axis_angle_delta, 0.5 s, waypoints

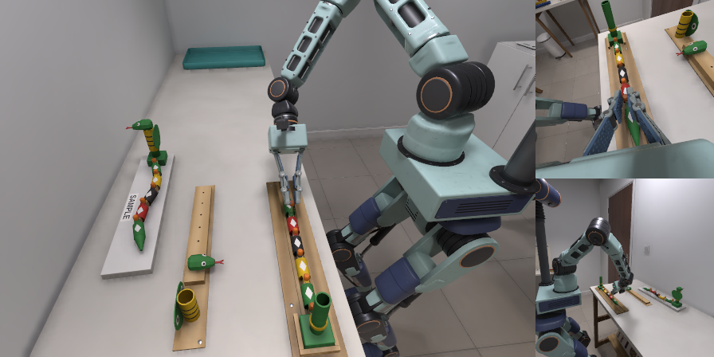R 370 22 89, 1 75 -66, 100 1 2, 12. Base. Camera 478 553 589, -7 -77 -63, -100 10 -1

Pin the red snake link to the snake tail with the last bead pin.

position: 0.0 0.1 -1.1; gripper: 0.9
base: 0.0 0.0 0.0
